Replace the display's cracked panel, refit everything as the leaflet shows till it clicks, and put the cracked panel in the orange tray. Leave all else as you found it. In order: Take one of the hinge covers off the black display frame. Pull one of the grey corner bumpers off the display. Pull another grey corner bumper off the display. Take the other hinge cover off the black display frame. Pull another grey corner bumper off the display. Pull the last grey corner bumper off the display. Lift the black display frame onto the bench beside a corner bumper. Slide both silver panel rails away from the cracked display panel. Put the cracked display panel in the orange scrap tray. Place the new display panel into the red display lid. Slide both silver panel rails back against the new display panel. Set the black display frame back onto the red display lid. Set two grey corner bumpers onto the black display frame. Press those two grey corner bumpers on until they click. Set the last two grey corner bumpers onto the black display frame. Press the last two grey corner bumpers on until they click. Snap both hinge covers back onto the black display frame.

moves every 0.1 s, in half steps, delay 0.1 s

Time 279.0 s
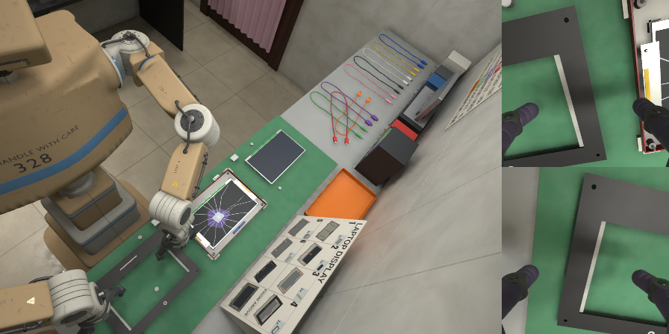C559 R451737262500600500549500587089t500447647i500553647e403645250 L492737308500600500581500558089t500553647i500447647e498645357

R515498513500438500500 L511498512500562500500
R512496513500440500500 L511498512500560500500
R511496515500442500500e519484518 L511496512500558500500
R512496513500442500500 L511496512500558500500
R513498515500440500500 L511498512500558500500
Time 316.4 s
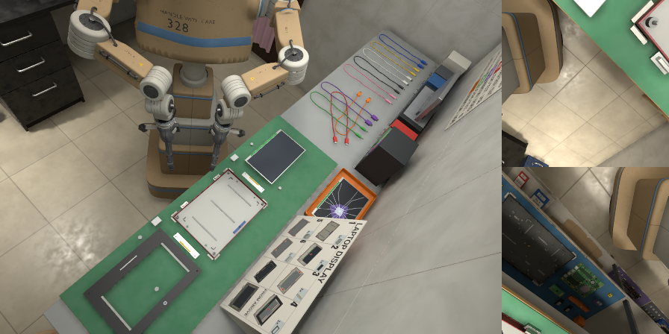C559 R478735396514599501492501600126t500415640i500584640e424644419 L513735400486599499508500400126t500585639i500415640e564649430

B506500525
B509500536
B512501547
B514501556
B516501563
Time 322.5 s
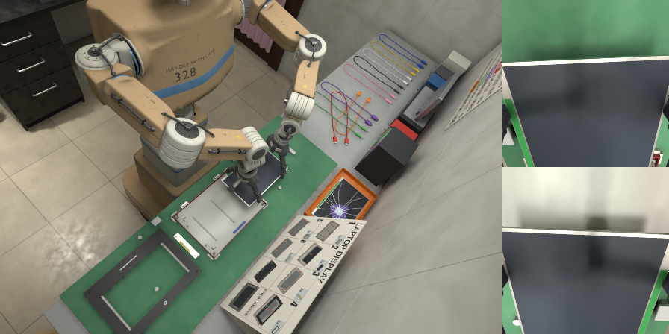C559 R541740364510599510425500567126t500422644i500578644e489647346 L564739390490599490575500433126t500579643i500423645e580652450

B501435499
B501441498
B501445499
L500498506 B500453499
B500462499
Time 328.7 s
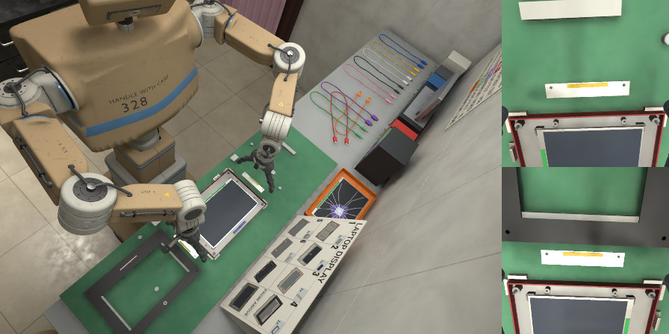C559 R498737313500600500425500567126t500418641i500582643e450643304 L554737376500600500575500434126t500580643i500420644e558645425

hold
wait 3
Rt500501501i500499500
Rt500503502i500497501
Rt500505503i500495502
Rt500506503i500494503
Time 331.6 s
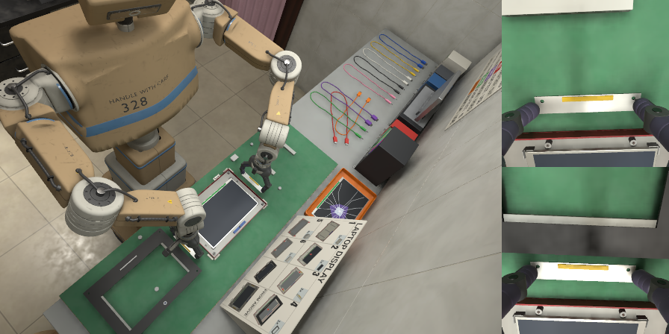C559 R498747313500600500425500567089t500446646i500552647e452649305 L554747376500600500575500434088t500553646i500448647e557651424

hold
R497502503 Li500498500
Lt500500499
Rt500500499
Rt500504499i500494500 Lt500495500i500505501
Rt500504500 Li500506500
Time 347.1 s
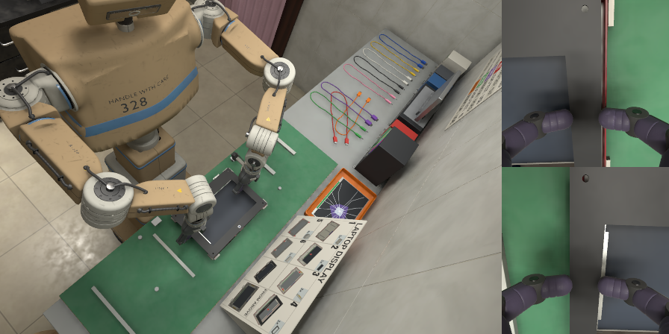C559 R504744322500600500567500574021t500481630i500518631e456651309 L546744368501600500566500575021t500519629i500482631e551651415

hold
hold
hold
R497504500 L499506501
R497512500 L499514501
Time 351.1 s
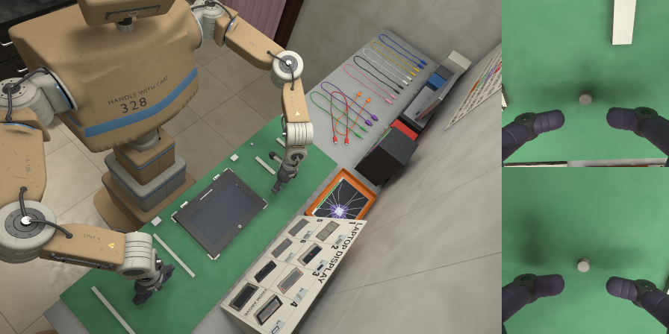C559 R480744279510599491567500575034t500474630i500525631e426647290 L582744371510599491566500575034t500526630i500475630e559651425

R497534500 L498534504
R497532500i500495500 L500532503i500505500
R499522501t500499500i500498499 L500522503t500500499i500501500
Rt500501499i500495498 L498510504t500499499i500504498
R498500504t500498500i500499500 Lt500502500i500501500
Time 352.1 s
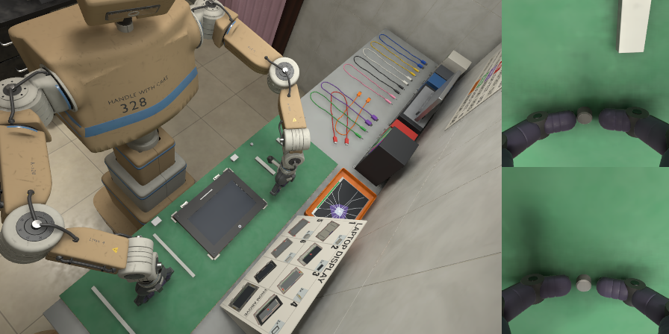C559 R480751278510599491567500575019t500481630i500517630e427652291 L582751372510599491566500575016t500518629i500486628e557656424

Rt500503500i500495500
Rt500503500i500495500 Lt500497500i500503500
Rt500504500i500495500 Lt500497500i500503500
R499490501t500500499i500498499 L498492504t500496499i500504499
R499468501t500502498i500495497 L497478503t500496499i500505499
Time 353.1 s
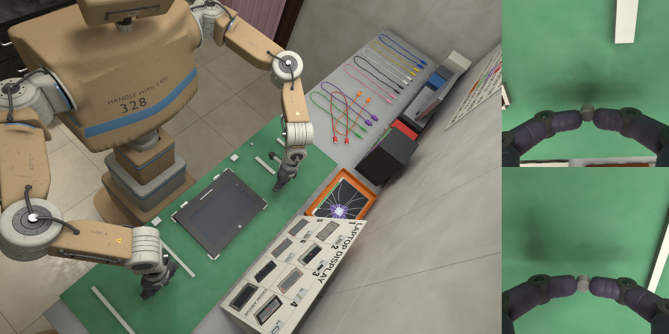C559 R486741282510599490566500575009t500485629i500511630e431647292 L581742370511599490566500575008t500514629i500490629e558651425

R588498564t500503499i500497499 L446490449
R589496565 L443494449
R586496565 L446498452
R583500562 L451502458
R568508551 L471512477
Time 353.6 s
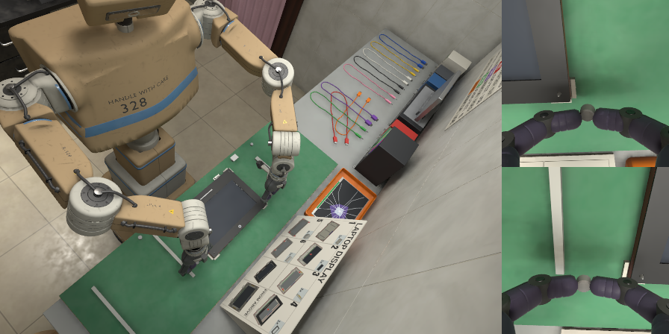C559 R510740299510599491567500575009t500486629i500511630e454649307 L568740357510599491566500575008t500514629i500489630e549651413

R546514536i500495498 L489520494
R523518519 L496520501
R505516506i500496498 L496514504
R496510501
hold
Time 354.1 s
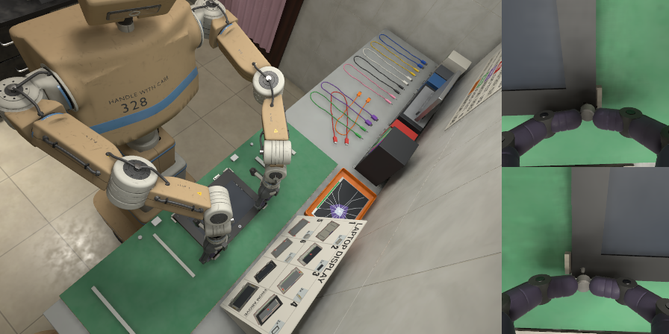C559 R522745307510599491566500575009t500486630i500511630e465655322 L564745354510599491566500575008t500514629i500489630e544655409

hold
L498498504
hold
hold
hold
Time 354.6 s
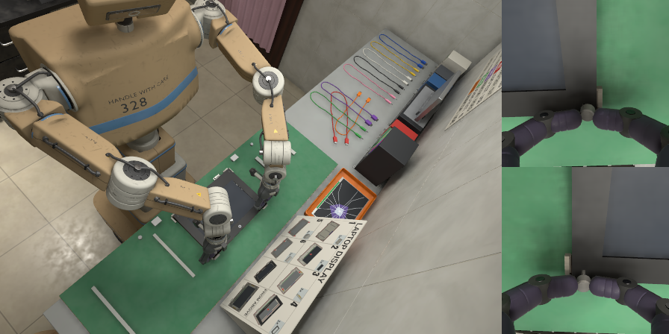C559 R522745307510599491567500575009t500486630i500511630e465655322 L564745354510599491566500575008t500514629i500489630e544655409

hold
R491496502 L496496504
R490496501
L496496504
L496496504
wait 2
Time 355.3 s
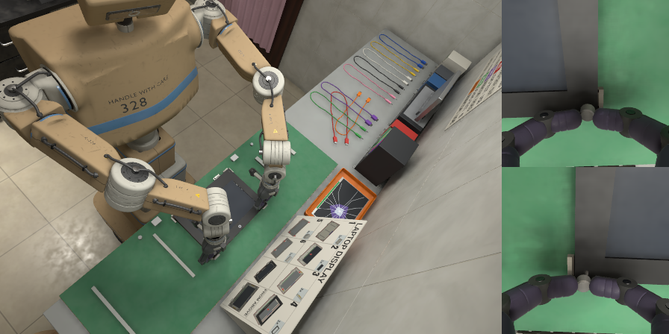C559 R521745306510599490567500575009t500486630i500511630e464655321 L564745353510599491566500575008t500514629i500489630e545655409

R496502504 L499500501
R497506506 L499504499
R498506504 L497506500
R497506503 L498506504
R494504503 L498504504t500498500i500504498
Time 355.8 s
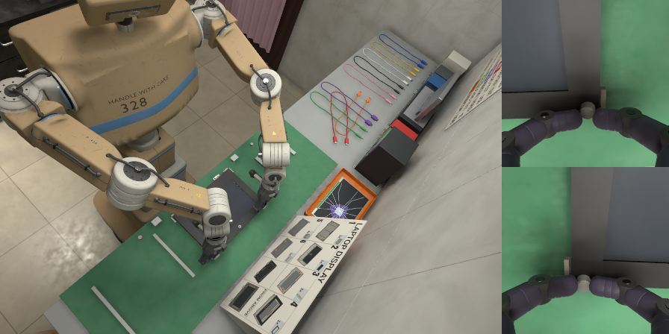C559 R522747307510599491566500575009t500486630i500511630e465656322 L564747353510599491566500575008t500514629i500490629e543656408

hold
Lt500497500i500505498
Lt500497499
Rt500501500i500497499
Ri500499500 Lt500499499i500502499
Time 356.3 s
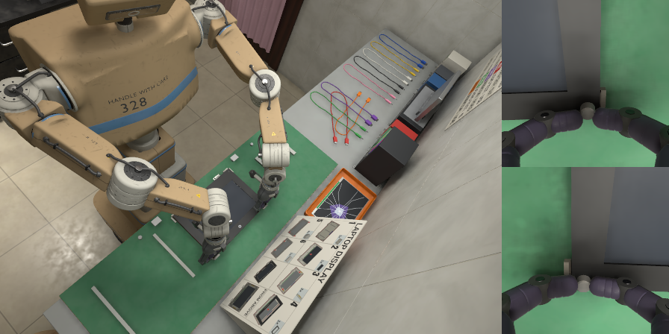C559 R522747307510599491566500575009t500485630i500511630e465657322 L565747353510599491566500575007t500514630i500490629e543657407

R496498501t500499500i500501500 L496500504t500501500i500499500
Rt500497500i500503500 Lt500504500i500497500
Rt500495500i500505500 Lt500505500i500495500
R494494503i500504500 L497496503t500504500
R494492503t500499500i500504500 L497492506i500497500
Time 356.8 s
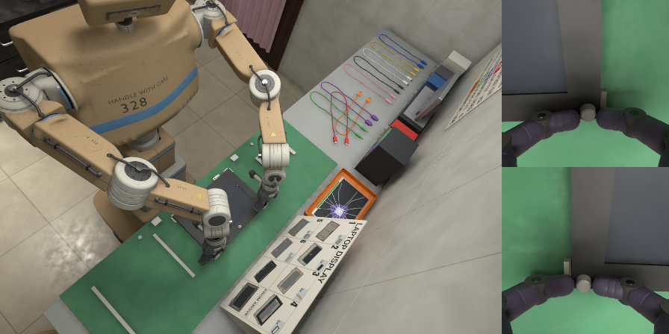C559 R522748307510599490567500575016t500482630i500514630e465657322 L564747353510599491566500575014t500518629i500487629e542657407

R494486503 L497484506i500498500
R496480504i500502500 L497478506t500499500i500498501
R494478503 L497478508i500497501
R493480501 L494482511
L495486507i500498501
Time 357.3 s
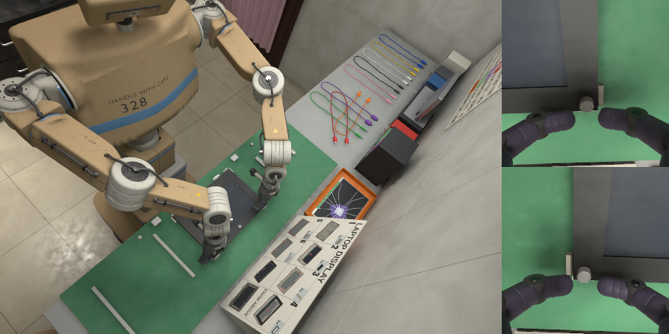C559 R522744306510599490567500575020t500481630i500518631e465654321 L564744353511599491566500575019t500519630i500483629e544654408

Li500499501
hold
L497498506
R494496503
hold
Rt500505500i500495500 Lt500495500i500505500
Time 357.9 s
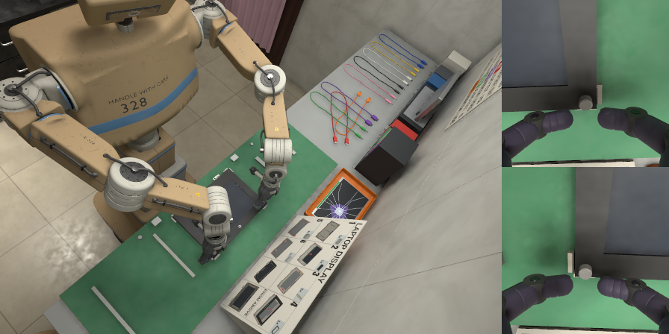C559 R522743306510599490566500575020t500481630i500518631e464654320 L564743354510599491566500575020t500519630i500482630e545653409

hold
Ri500495500 Li500505500
Rt500503500i500495500 Lt500497500i500505500
Rt500503500i500495500 Lt500497500i500505500
Rt500503500i500495500 Li500505500
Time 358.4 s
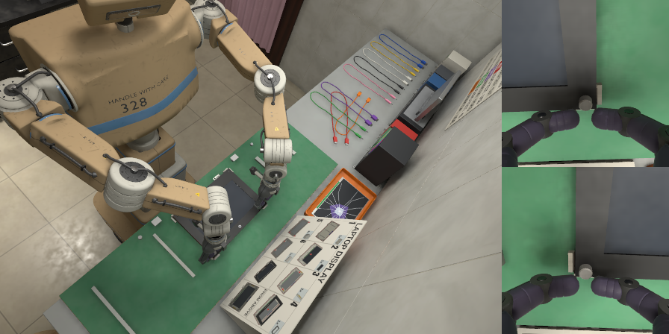C559 R522743306510599490567500575008t500487630i500512631e464653320 L564743354510599491566500575008t500513630i500488630e545653409

Rt500503500i500495500 Lt500497500i500505500
Rt500504500i500495500 Lt500496500i500505500
Rt500504500i500496500 Lt500496500i500504500
Rt500504500 Lt500496500
R494498503t500501499i500497498 Lt500501500i500501500
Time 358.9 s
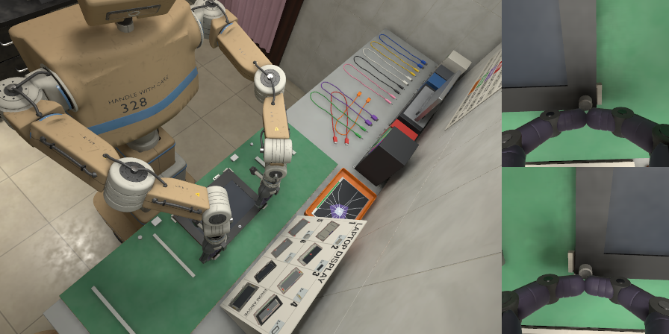C559 R522743306510599490567500575000t500492630i500506631e464653320 L564743354510599491566500575000t500508630i500494631e545653409

R494504503t500501498i500495497 L497506506t500499499i500504498
R496510501t500501498 L497514506
R496512501t500502499 L497516503t500495497i500508495
R496508504 L497512503t500498499i500504498
R496508504t500505498i500493496 L497516506t500493496i500511493
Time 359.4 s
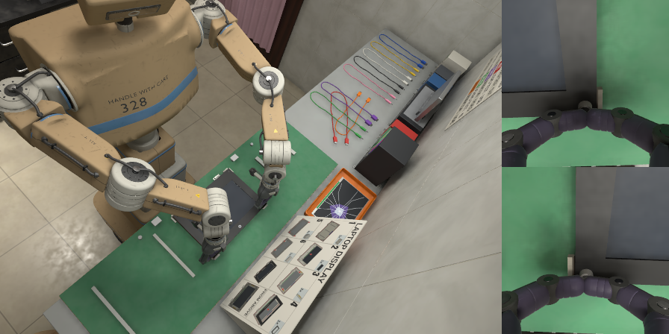C559 R521745306510599490567500575000t500492629i500505630e465655321 L564745354510599491566500575000t500508629i500496629e545655409

R497512503t500510493i500484489 L497520506t500488493i500519487
R497516503t500516489i500477482 Lt500485490i500523482
R497516503i500477483 Li500523485
R496514501 Lt500486492
hold
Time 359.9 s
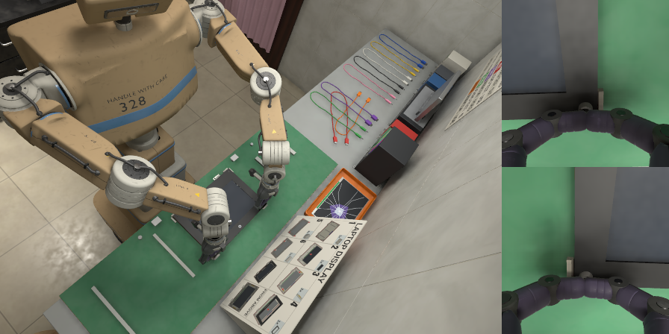C559 R521746306510599490567500575000t500493627i500504628e465656322 L564746354511599490566500575000t500507627i500496627e544656408

Rt500514491
L497516506
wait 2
R496506501t500512493i500480487 L497506506t500488493i500520487
R494494503t500503498i500493495 L497496508t500498498i500507495
R484478504t500491502i500509502e487474474 L495480521t500509502i500491502
R467464506501500501500t500487503i500515503 L491464538501500501500t500513503i500485503
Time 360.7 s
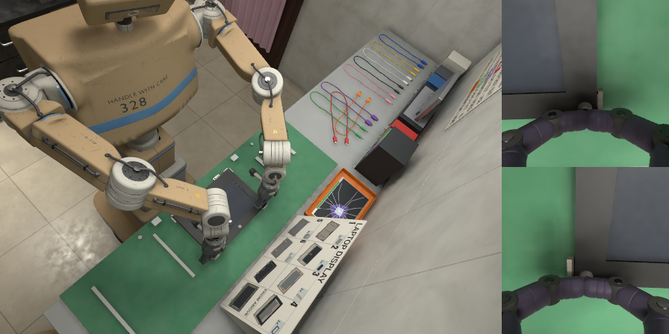C559 R521746306510599491567500575000t500492628i500504628e465656322 L564746354510599491566500575000t500508628i500496628e544656409

R434468514504500502500 L485468570503500503500e555468558
R406484518506500503500t500494501 L481486601504500504500t500506501
R396494519505500506500i500504500 L479496611505500506500
R393498519505500506500 L481498612507500507500
R393500519505500506500 L481498615507500507500
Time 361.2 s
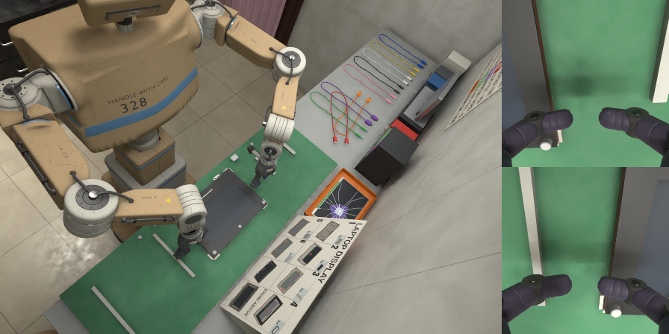C559 R501741310508599493567500575021t500480630i500518631e450649304 L560741377508599493566500575021t500520630i500482631e560650427

R394500518507500507500e437494460 L481498612507500507500
R393498519507500507500 L481500615507500507500
R393498519507500507500 L482500614505500506500e520482579
R397500518505500509500e442494475 L481500610505500506500e512476576
R406502515504500507500e451486482 L481500601507500507500e508492574
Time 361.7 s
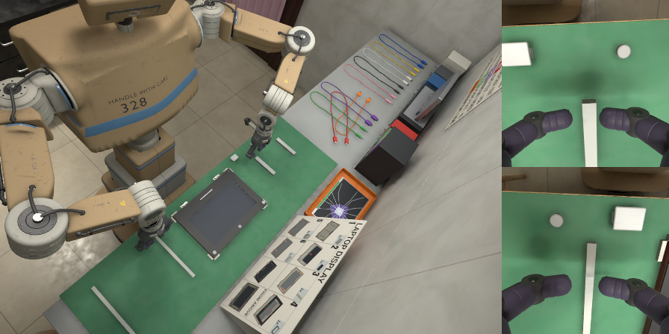C559 R472741315503600498566499575022t500480630i500519631e431649292 L556741407503600497567500575022t500520630i500481631e569648451

R437510511504500504500e469498490 L488508570
R469518504e489510497 L493518536
R487512501e500506500 L498512513
R497502500501500501500e500502500 L500502503
hold
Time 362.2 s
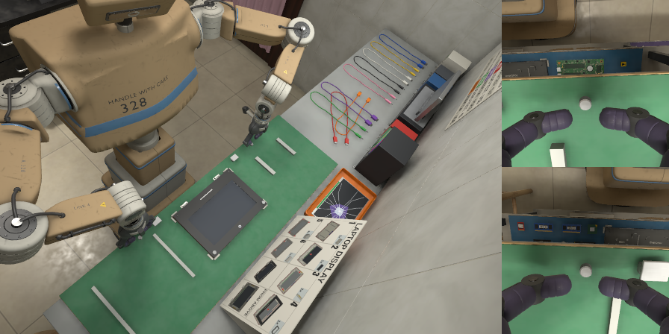C559 R461744317501600500567499575022t500480630i500519631e423648289 L554744419500600500567500575022t500520630i500481631e570649464

L497498503
hold
hold
R500498500 L499498499
R501500501 L500498497
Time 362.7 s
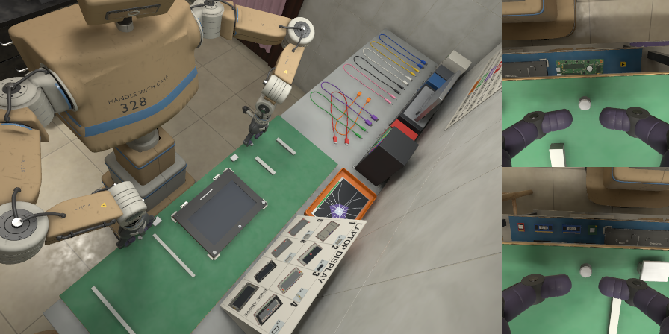C559 R461744317500600500566500575022t500480630i500519631e423648289 L554744420500600500567500575022t500520630i500481631e570649464

R501500501
hold
hold
R497516500 L499516501
R497532500 L500534500
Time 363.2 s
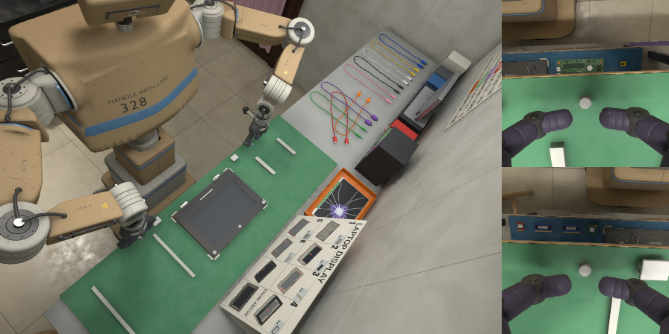C559 R461744317500600500566500575022t500480630i500519631e424648289 L554744419500600500567500575022t500520630i500481631e570649463

R499532499 L500534500
R499522501 L499522501500500500500
L497510503
hold
R499498501
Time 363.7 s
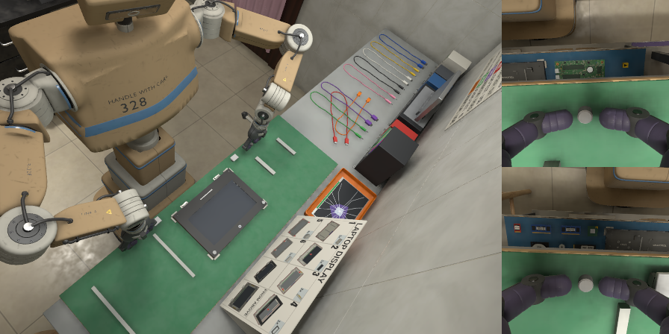C559 R461751316500600500566500575022t500480630i500519630e424653290 L554751419500600500567500575021t500520630i500482630e569653462

Li500499500
Rt500506500i500495500 Lt500494500i500505500
hold
Ri500495500
Rt500503500i500495500 Lt500497500i500504500
Rt500502500i500495500 Li500504501
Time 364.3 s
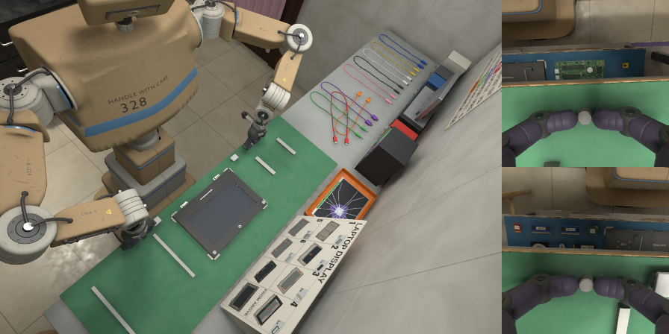C559 R461751316500600500566500575011t500486630i500514631e424653290 L554751419500600500567500575011t500514630i500486630e569653462

Rt500498499i500499499 Lt500502500i500501500
R497500500t500500498i500497497 Lt500500499i500503498
Rt500503497i500494496 Lt500498498i500506496
R499496501 L499496501t500496498
R499486501t500505499i500494498 L497484500t500495498i500507497
R499472501i500494498 L497468500t500497499i500503499
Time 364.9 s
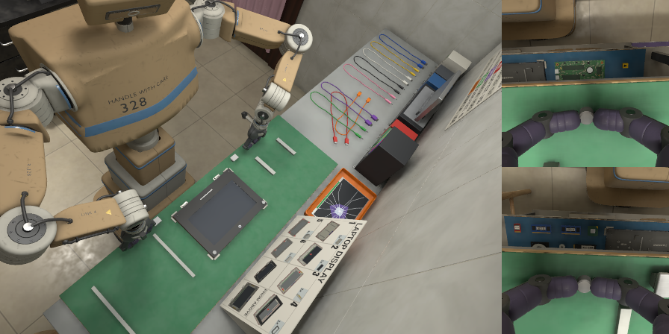C559 R461751316500600500566500575009t500486629i500511629e424653290 L554751419500600500567500575009t500514629i500489629e569653462

R500458503 L493452493t500499500i500502500
R507450507t500504498i500493497 L488444481
R530460524 L470462455t500498499i500503499
R553476541 L450484427i500504498e490490403
R569488548 L443496414i500503499
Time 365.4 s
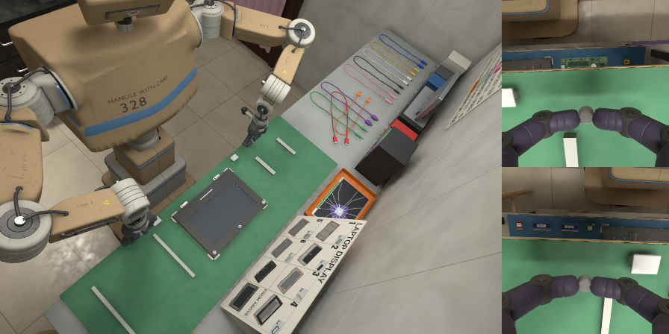C559 R464741319500600500566499575008t500487629i500511630e427647290 L551740414500600500567500575009t500514629i500488630e569648458

R574494554 L440496411t500499499i500502499e471494391
R571498557 L442496415e464486398
R568500554 L443498417t500498499i500503499e456492405
R551508541 L452506433
R531516526 L465514450
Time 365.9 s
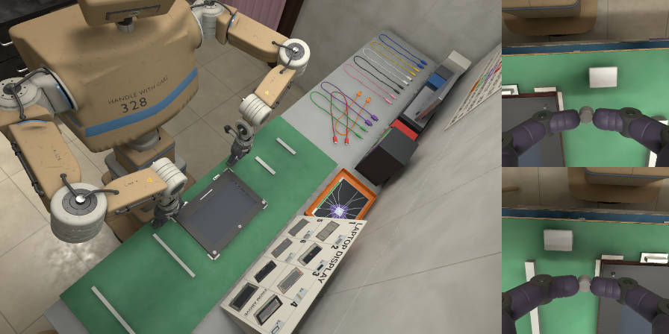C559 R484740332499600500567500575008t500487629i500511630e448648302 L536740390500600501566499575009t500514629i500488630e561645429

R512520510 L483520475
R503518503 L493520493
L497512503
R497500503 L498502504
hold
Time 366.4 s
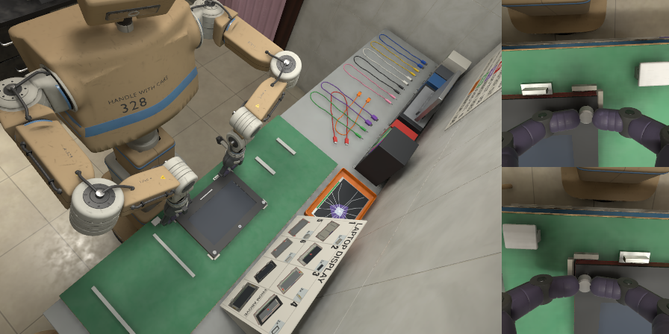C559 R488745336500600500566500575008t500487629i500511630e452651305 L531745383500600500567500575009t500514629i500488630e556650422

R499498501
hold
R500502503 L500502500
R500506503 L500506500
R499508501 L500506500
R499506501 L497506500
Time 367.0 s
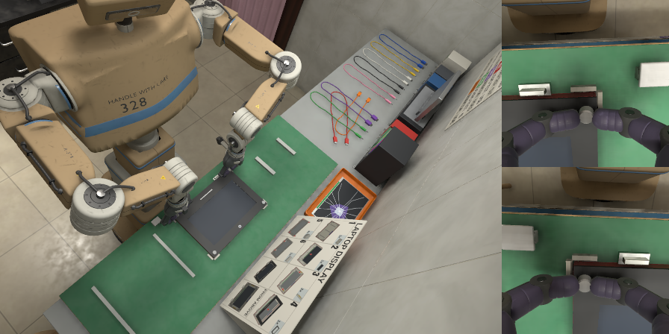C559 R489746336500600500566500575008t500487629i500511630e452652306 L531746383500600500566500575009t500514629i500488630e556650422

hold
hold
hold
R499500501t500502499i500496499 L500498503t500499500i500502499
Rt500500501i500499500 L500500503t500501500i500501500
